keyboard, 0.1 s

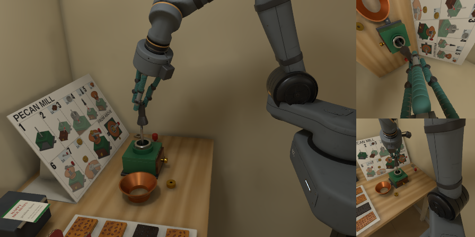R -123 305 773, -32 90 28, -91 -22 -35, 24. Camera 544, 0 42 91, 100 0 0

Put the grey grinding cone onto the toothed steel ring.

> a1 f1 w1 q1 x24
